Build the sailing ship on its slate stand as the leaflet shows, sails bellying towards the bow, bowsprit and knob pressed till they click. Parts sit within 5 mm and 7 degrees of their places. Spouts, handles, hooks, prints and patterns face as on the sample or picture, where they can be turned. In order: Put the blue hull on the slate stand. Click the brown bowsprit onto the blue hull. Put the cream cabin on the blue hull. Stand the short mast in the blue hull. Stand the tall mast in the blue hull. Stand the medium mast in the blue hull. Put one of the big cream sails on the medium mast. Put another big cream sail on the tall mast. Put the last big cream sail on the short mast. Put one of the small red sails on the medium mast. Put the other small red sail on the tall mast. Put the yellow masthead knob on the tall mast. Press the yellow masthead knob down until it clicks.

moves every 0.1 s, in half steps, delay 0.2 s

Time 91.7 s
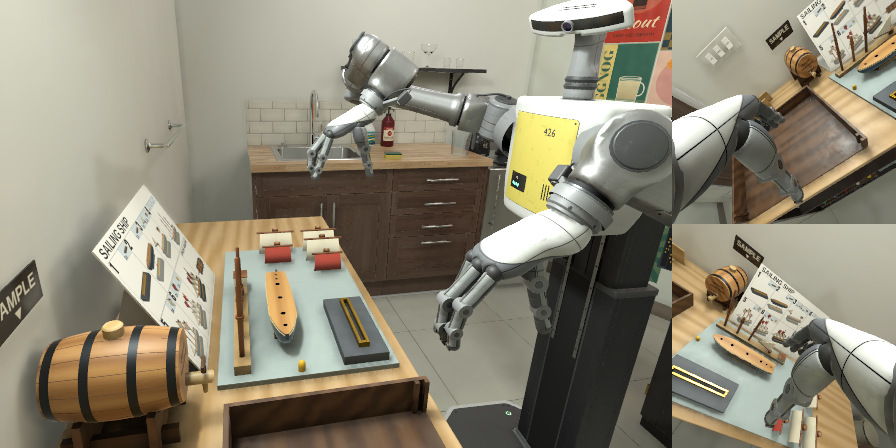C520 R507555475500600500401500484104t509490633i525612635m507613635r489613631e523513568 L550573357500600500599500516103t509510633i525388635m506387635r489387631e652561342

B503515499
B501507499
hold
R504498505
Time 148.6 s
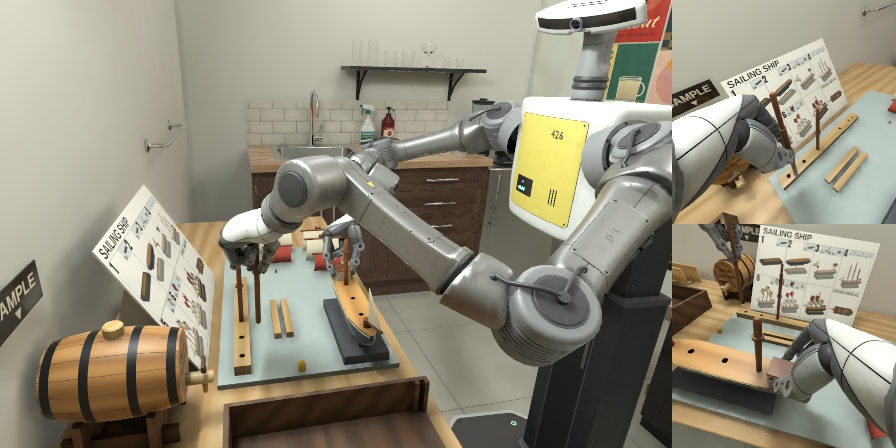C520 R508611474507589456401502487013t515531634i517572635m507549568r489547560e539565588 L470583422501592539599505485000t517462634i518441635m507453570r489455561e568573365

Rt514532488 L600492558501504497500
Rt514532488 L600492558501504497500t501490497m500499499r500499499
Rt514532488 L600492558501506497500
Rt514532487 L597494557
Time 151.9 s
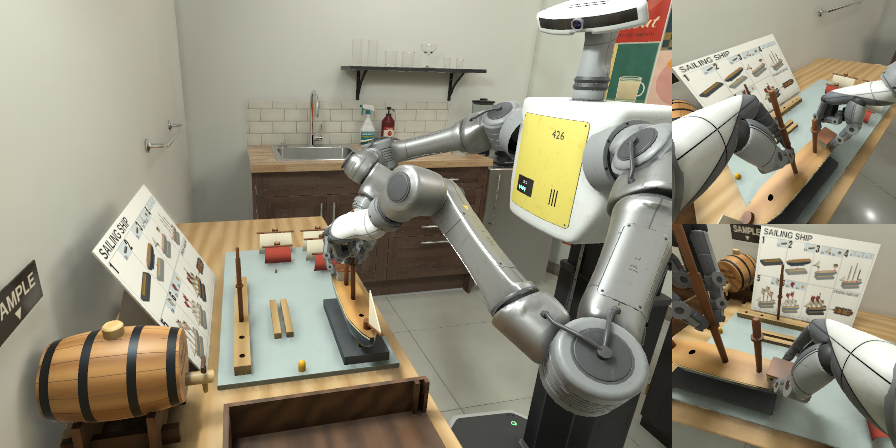C520 R508611474507589456401501487013t515531634i516572635m507549568r489547560e539566587 L512593448506591540598503479000t517462634i518441635m507451568r489454560e585590362

Rt512532488
Rt512532488
Rt512532488
Rt512532488
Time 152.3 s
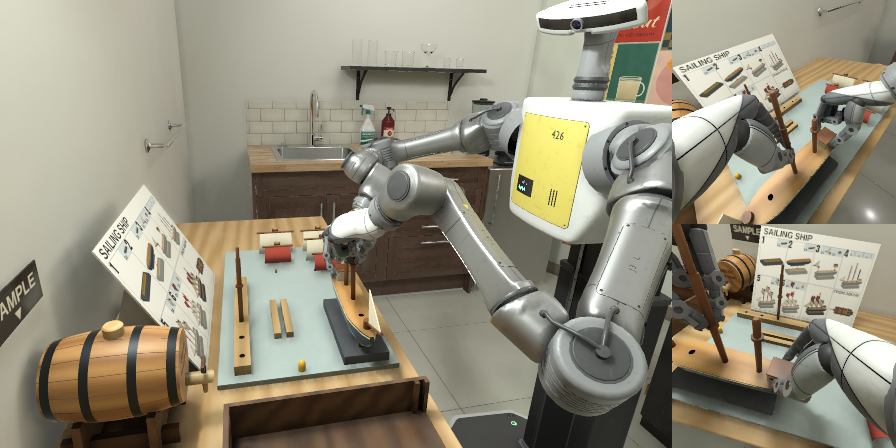C520 R508611474507589456401501486013t515531634i516572635m507549568r489547560e539565587 L512592448506592540598503479000t517462634i518441635m507451568r489454560e584589362

Rt512532488
Rt512532488
Rt512532488 Lt501495498i501505498
Rt512532488 L500500500t500499500i500501500
Rt512532488 L500498500t500501500i500499500
Rt512532488 L503496501
Rt512532488 L502490499t500501500i500499500
Rt512532488 L500482496i500499500
Rt511532488 L500474494t499505500i499495500m500500501r500500501
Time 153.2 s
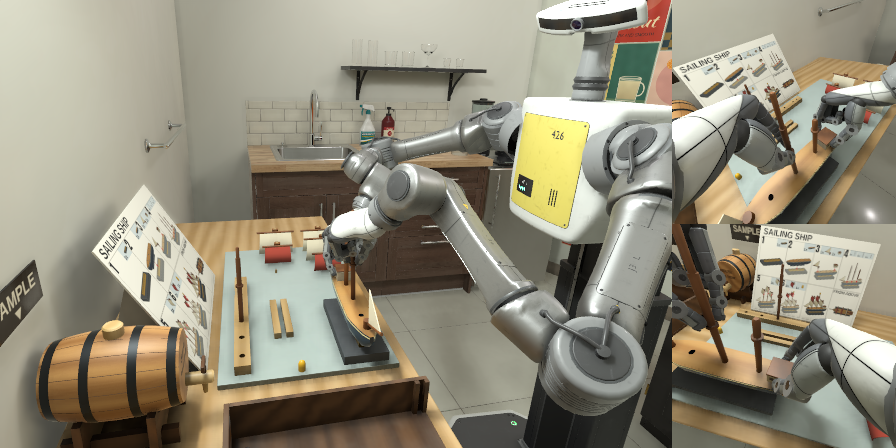C520 R508611474507589456401501487013t515531634i516572635m507549568r489547560e539565587 L512592448506592540598503479002t516464634i518439636m507451568r489454560e584589362

Rt511532488 L499468492t499508500i499489500m500499504r500502505
Rt511532488 L500472494t499509500i499488500m500502507r500503507
Rt511532488 Lt499505500m500502508r500503507
Rt511532488 Lt500501500m500502506r500501506
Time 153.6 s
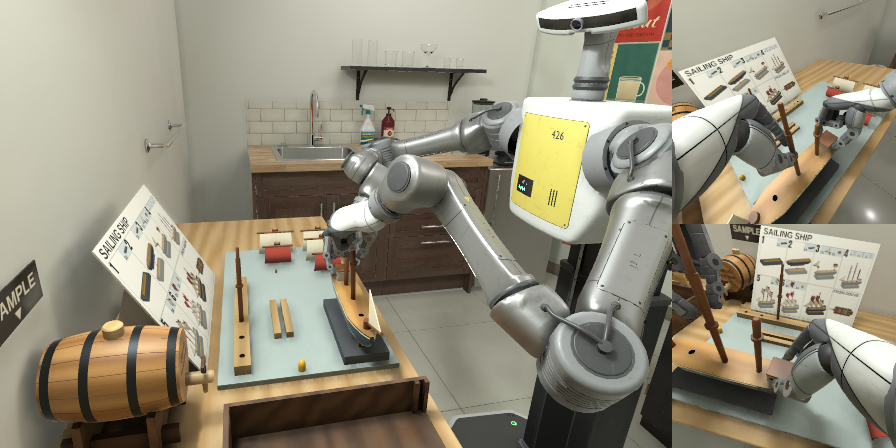C520 R508611474507589456401501487013t515531634i516572635m507549568r489547560e539565587 L511588446506592540598503479009t516468634i517435635m507451569r489454561e583586361

Rt511532488 Lm500500502r500500504
Rt511532488 Lm499500502
Rt511532488 L500490494m499500502r500500502
Rt511532488i505467486 L497478482r500500501
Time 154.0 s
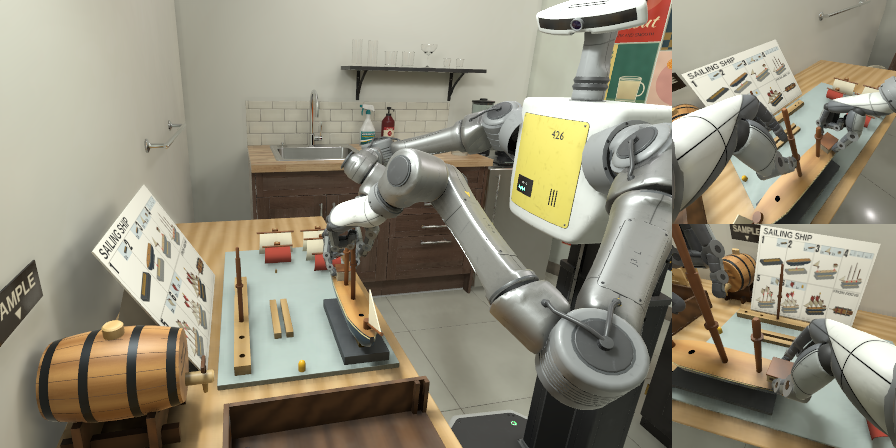C520 R508611474507589456401502487013t515531634i517572635m507549568r489547560e539565587 L511586446506592540598503479016t515472634i517426636m507453577r489457570e582585360

Rt511532488 L480470469498500501500m500500502
Rt511532488 L449472464496498501500
Rt511532488i503466485 L419486469493498503500
Rt511532488 L402506485491498504500
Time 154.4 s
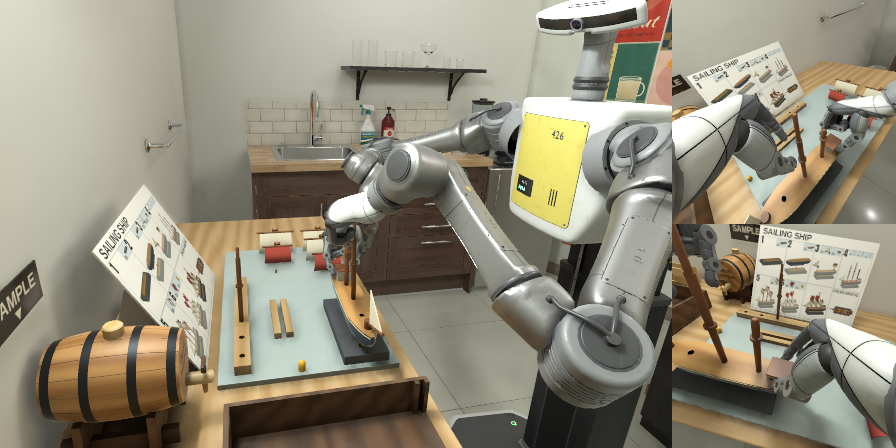C520 R508611474507589456401502487013t515531634i519572636m507549568r489547560e539566587 L509583442506592539598503479016t515472634i517426636m506453579r489457571e582582358

Rt511532488 L392520497491496504500
Rt511532488i505468487 L389526500489496504500
Rt511533488 L389526500490496506500
Rt511532488 L390526500490496506500
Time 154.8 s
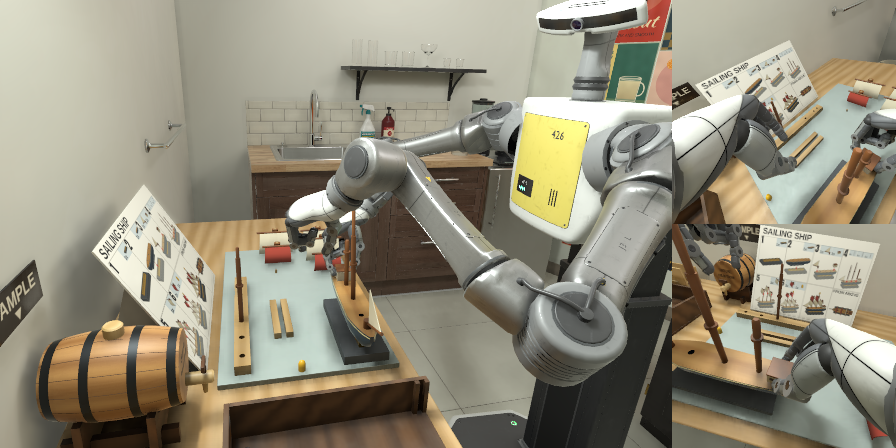C520 R508611474507589456401502487014t515530634i516572635m507549568r489547560e539565587 L490583437504594534598503480016t515472634i517426636m507453580r489457571e573577363

Rt511532488 L391526501490494506500
Rt511532488 L393528505490494506500
Rt511532488 L415536518490496506500
Rt511532488 L450546537
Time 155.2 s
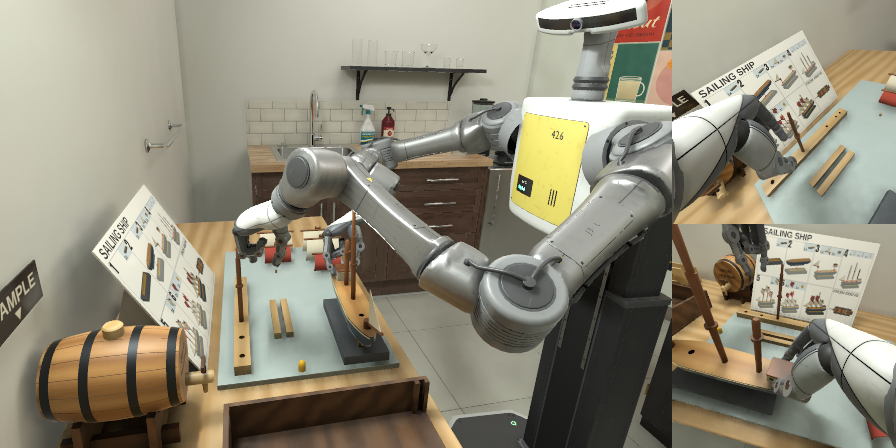C520 R508611474507589456401502487014t515530634i517572635m507549568r489547560e539565587 L466589436502596528598503482016t515472634i517426636m507453580r489457571e561572374

Rt511532488 L481548546
Rt511532488 L500540543
Rt511532488 L505526530
Rt511532488 L506512515
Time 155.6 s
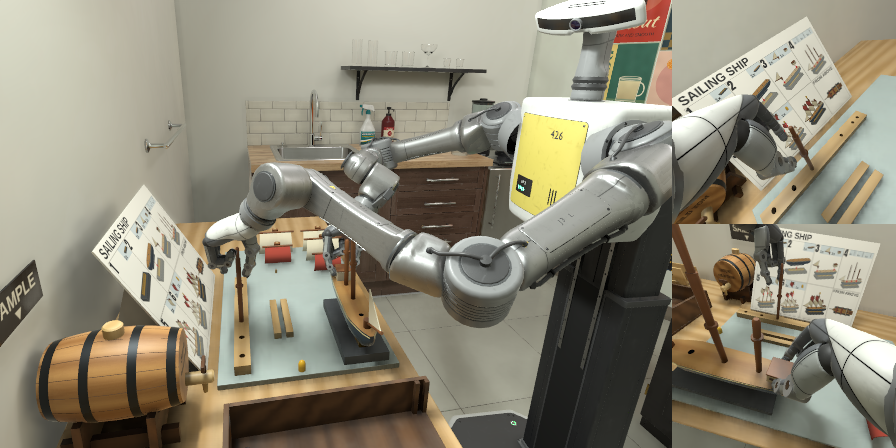C520 R508611474507589456401502487014t515530634i517572635m507549568r489547560e539565587 L453597442500597523599504484016t515472634i517426636m507453580r489457571e555572385

Rt511532488
Rt511532488
Rt511532488
Rt511532488
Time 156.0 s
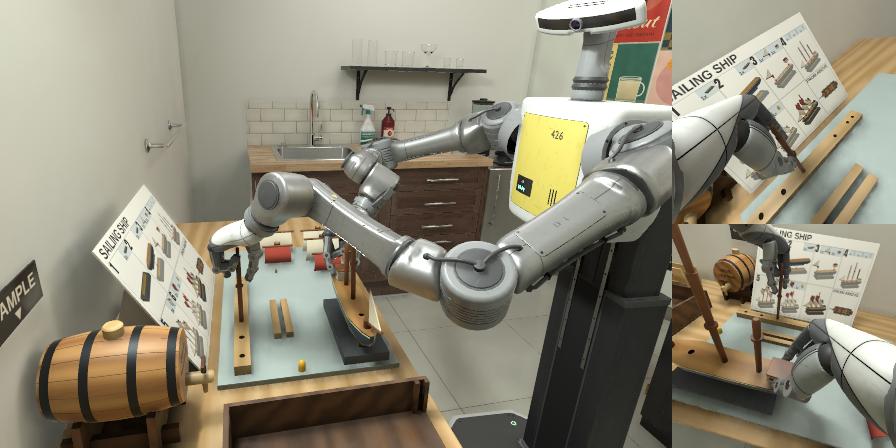C520 R508611474507589456401502487014t515530634i517572635m507549568r489547560e539566587 L454601446499597523599505484016t515472634i517426636m507453580r489457571e555575388

Rt511532488
Rt511532488
Rt511532488
Rt511532488 L502502499t501497500i500504500
Rt511532488 L502508499t501496500i500505500
Rt511532488i505468486 L502514499t501496500i500505500
Rt510532488 L503516501t501496500i500506500
Rt510532488 L503512501i500506500
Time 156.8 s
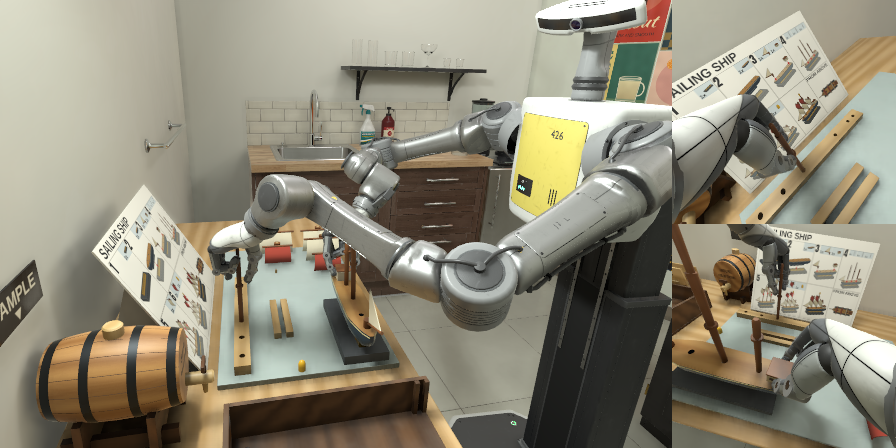C520 R508611474507589456401502487014t515530634i517572635m507549568r489547560e539566587 L454603446499597523599505484011t515469634i517429636m507453580r489457571e555575388

Rt511532488 Lt500497500i500506500
Rt511532488 Lt501497501i501506500
Rt511532488 Lt501497500i501506500
Rt511532488 Lt501496500i501506500
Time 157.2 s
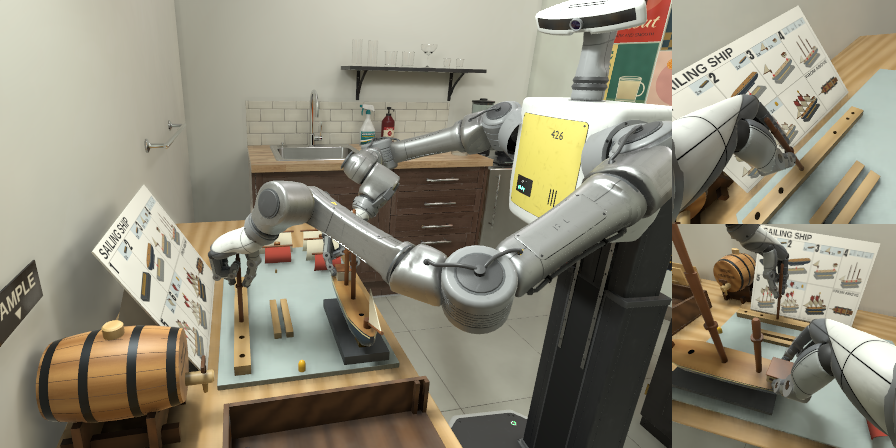C520 R508611474507589456401502487014t515530634i517572635m507549568r489547560e539566587 L454605446499597523599505484004t516465634i517436636m507453580r489457571e556577388

Rt511532488 Lt500498499i500503499
Rt510532488 Lt501494499i501506498m500500499r500500499
Rt510532488 Lt501491498i501508497m500500497r500500497
Rt510532488 Lt501490497i501508497
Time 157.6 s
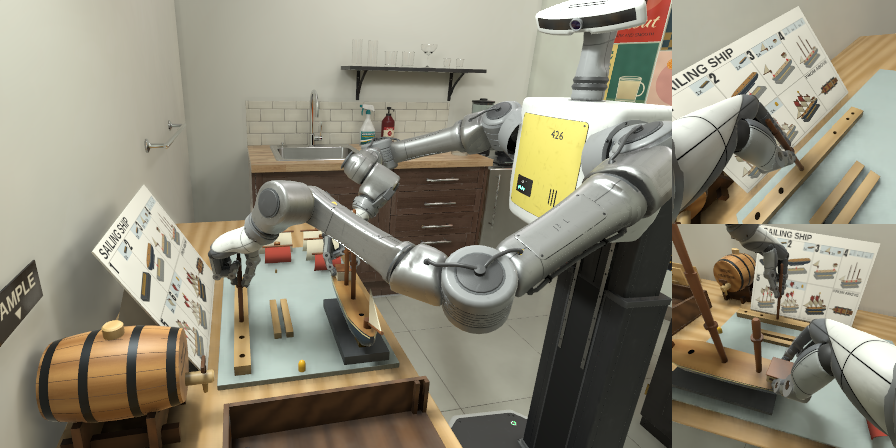C520 R508611474507589456401502487014t515530634i517572635m507549568r489547560e539566587 L454605446499597523599505484001t516464634i517440636m507453580r489457571e556577388

Rt510532488 Lt501489497i502511496m500500497r500500497
Rt510532488 Lt501488497i502512496m500500497r500500497
Rt510532488 Lt501488497i502513496m500500497r500500497
Rt510532488 Lt501488496m500500497r500500497
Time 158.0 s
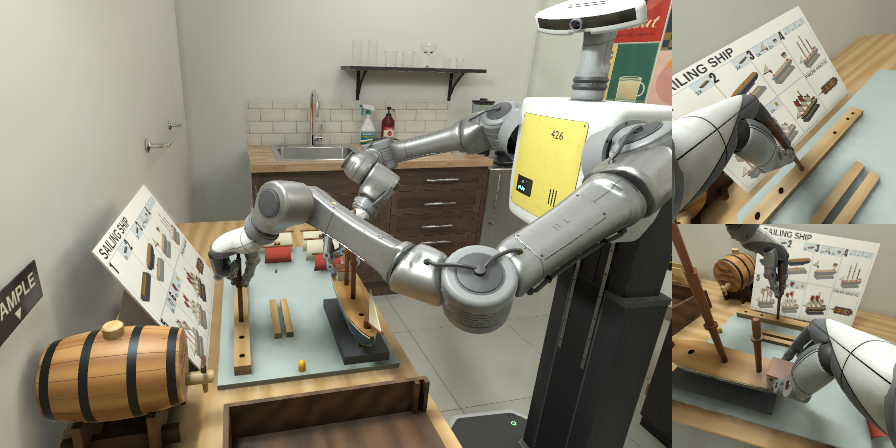C520 R508611474507589456401502487014t515530634i517572635m507549568r489547560e539566587 L454605446499597523599505484000t516462634i518441636m507453576r489457568e556577388

Rt510532488 L502490499t501488496m500500497r500499497
Rt510532488 L502478499t501488496m500500497r500499497
Rt510532488 L502464499t501488496m500500497r500499497
Rt510532488 L504454500498500501500t501488496m500500497r500499498
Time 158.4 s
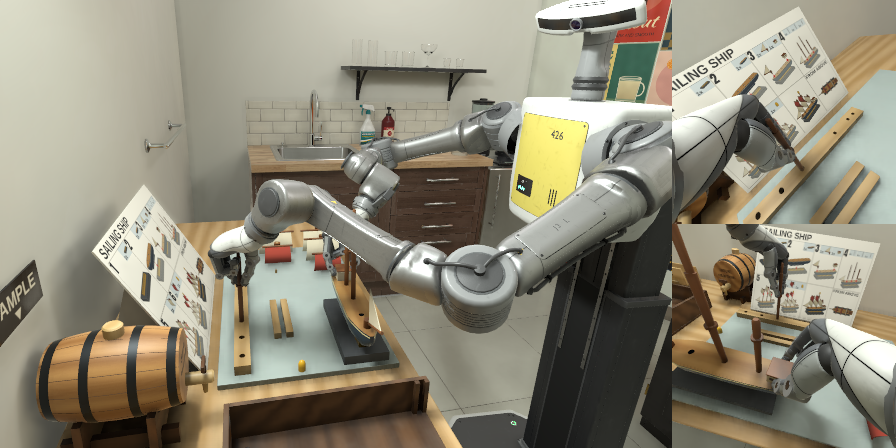C520 R508611474507589456401502487014t515530634i517572635m507549568r489547560e539566587 L454604446499597523599505484000t516462634i517441636m507453573r489456564e556576388

Rt510532488 L512438498t501488496m500499497r500499498
Rt510532488 L526422494t501488496r500499499
Rt510532488 L550422489t501488496m500499498r500498499
Rt510532488 L576440481502502499500t501488496
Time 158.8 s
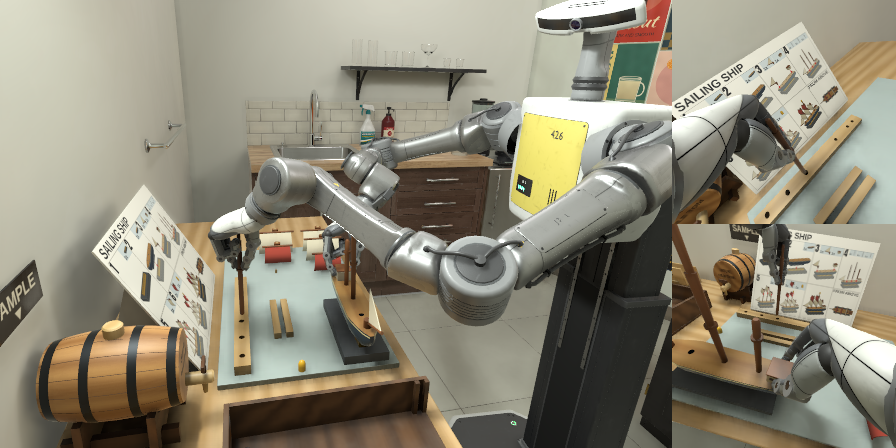C520 R508611474507589456401502487014t515530634i517572635m507549568r489547560e539566587 L455593446498597523599505484000t516462634i517441636m507452569r489455561e554572387

Rt510532488 L598462477t501488496e536506439
Rt510532488 L609480473499504498500t501488496
Rt510532488 L614488473t501488496
Rt510532488 L614492473500504496500t501488496
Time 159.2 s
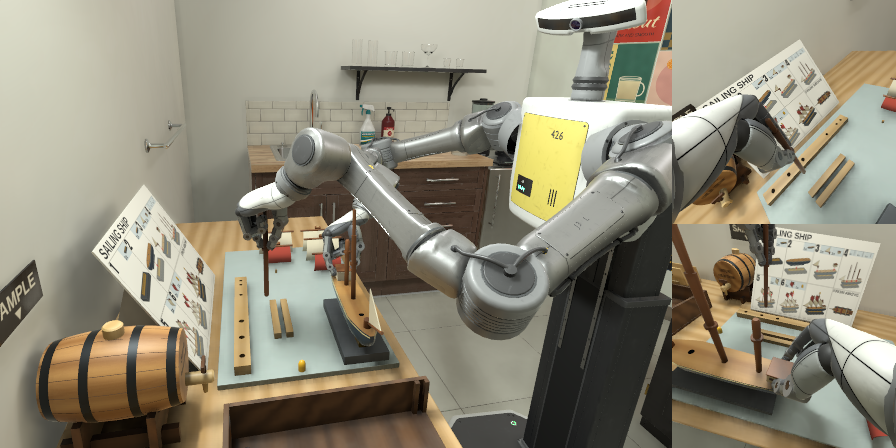C520 R508611474507589456401502487014t515530634i517572635m507549568r489547560e539566587 L471582442498597523598506484000t516462634i517441636m507451568r489453560e559571377

Rt510532488 L615492475500506496500t501488496
Rt510532488 L617492474t501488496
Rt510532488 L612496474501504497500t501488496
Rt510532488 L606502474t501488496
